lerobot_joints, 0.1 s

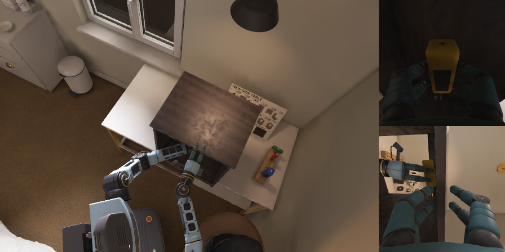R joints 105 -6 -91 85 22 -36 85, 486 307 1323, 58 81 -9, 5 8 100, 28, tips 19 -22 131, 19 22 131, -19 22 131, -19 -22 131. L joints 22 31 -7 70 -143 -67 -37, 572 444 1251, 37 14 92, -69 -62 37, 34, tips 19 26 130, 19 -25 130, -19 -25 130, -19 26 131. Torso joints 789. Base. Camera 262 -26 2448, 17 37 -91, 97 -23 8
{"right_j1.pos": 105.2, "right_j2.pos": -6.1, "right_j3.pos": -91.4, "right_j4.pos": 84.8, "right_j5.pos": 22.0, "right_j6.pos": -36.0, "right_j7.pos": 85.4, "right_grip.pos": 25, "right_thumb_x.pos": 18.9, "right_thumb_y.pos": -21.8, "right_thumb_z.pos": 131.3, "right_index_x.pos": 18.6, "right_index_y.pos": 22.4, "right_index_z.pos": 131.4, "right_middle_x.pos": -18.6, "right_middle_y.pos": 22.0, "right_middle_z.pos": 131.3, "right_ring_x.pos": -18.6, "right_ring_y.pos": -22.1, "right_ring_z.pos": 131.0, "left_j1.pos": 22.1, "left_j2.pos": 30.6, "left_j3.pos": -6.7, "left_j4.pos": 69.8, "left_j5.pos": -142.6, "left_j6.pos": -66.6, "left_j7.pos": -37.1, "left_grip.pos": 31, "left_thumb_x.pos": 18.5, "left_thumb_y.pos": 25.5, "left_thumb_z.pos": 130.2, "left_index_x.pos": 18.6, "left_index_y.pos": -24.8, "left_index_z.pos": 130.0, "left_middle_x.pos": -18.6, "left_middle_y.pos": -24.8, "left_middle_z.pos": 129.9, "left_ring_x.pos": -18.6, "left_ring_y.pos": 25.6, "left_ring_z.pos": 130.9, "t1.pos": 788.5, "forward.pos": 0.0, "left.pos": 0.0, "turn_left.pos": 0.0}

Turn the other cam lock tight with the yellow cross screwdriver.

{"right_j1.pos": 105.2, "right_j2.pos": -6.0, "right_j3.pos": -91.3, "right_j4.pos": 85.0, "right_j5.pos": 22.0, "right_j6.pos": -36.1, "right_j7.pos": 85.4, "right_grip.pos": 25, "right_thumb_x.pos": 18.9, "right_thumb_y.pos": -21.7, "right_thumb_z.pos": 131.4, "right_index_x.pos": 18.6, "right_index_y.pos": 22.3, "right_index_z.pos": 131.4, "right_middle_x.pos": -18.6, "right_middle_y.pos": 21.9, "right_middle_z.pos": 131.3, "right_ring_x.pos": -18.6, "right_ring_y.pos": -22.2, "right_ring_z.pos": 131.1, "left_j1.pos": 22.8, "left_j2.pos": 33.2, "left_j3.pos": -6.5, "left_j4.pos": 72.4, "left_j5.pos": -139.9, "left_j6.pos": -61.1, "left_j7.pos": -43.1, "left_grip.pos": 18, "left_thumb_x.pos": 18.4, "left_thumb_y.pos": -15.0, "left_thumb_z.pos": 106.5, "left_index_x.pos": 18.6, "left_index_y.pos": 28.1, "left_index_z.pos": 88.0, "left_middle_x.pos": -18.6, "left_middle_y.pos": 28.0, "left_middle_z.pos": 89.6, "left_ring_x.pos": -18.6, "left_ring_y.pos": -28.5, "left_ring_z.pos": 88.0, "t1.pos": 788.4, "forward.pos": -0.1, "left.pos": 0.0, "turn_left.pos": 0.0}
